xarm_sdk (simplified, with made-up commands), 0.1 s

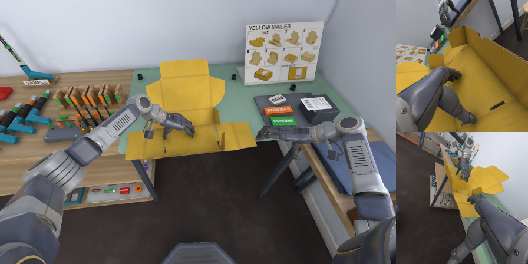R 476 -324 809, 4 24 -97, 46 86 23, 96, tips 15 -37 106, 21 130 107, 4 130 108, -13 131 105, -30 124 85. L 586 61 774, 12 -2 -99, -7 100 -3, 96, tips 15 13 122, 21 -106 124, 4 -107 125, -13 -107 122, -28 -103 103. Base. Camera 105 -4 1400, 62 -3 -78, -4 -100 0
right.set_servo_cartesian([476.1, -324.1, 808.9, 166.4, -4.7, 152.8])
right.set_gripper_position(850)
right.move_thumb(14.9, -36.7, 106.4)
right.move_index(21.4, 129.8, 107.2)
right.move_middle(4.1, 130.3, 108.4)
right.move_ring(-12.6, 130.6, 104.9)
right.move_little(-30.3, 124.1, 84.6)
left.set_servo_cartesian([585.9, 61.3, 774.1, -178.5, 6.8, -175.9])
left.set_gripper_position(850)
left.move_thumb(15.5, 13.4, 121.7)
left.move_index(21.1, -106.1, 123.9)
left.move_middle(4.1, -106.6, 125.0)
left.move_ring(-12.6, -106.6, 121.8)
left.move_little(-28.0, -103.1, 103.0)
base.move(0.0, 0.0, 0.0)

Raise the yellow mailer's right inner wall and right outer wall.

right.set_servo_cartesian([478.9, -349.3, 768.3, 164.1, -0.3, 158.9])
right.move_thumb(14.8, -36.8, 106.3)
right.move_index(21.3, 130.0, 107.1)
right.move_middle(4.1, 130.2, 108.4)
right.move_ring(-12.7, 130.8, 104.8)
right.move_little(-30.5, 125.4, 83.7)
left.set_servo_cartesian([581.8, 61.7, 757.7, -180.3, 5.8, -177.3])
left.set_gripper_position(795)
left.move_thumb(12.3, 7.1, 123.0)
left.move_index(21.2, -106.8, 124.0)
left.move_middle(8.0, -99.8, 127.4)
left.move_ring(-12.5, -105.7, 121.8)
left.move_little(-27.9, -104.2, 102.1)
base.move(0.1, 0.0, 0.0)
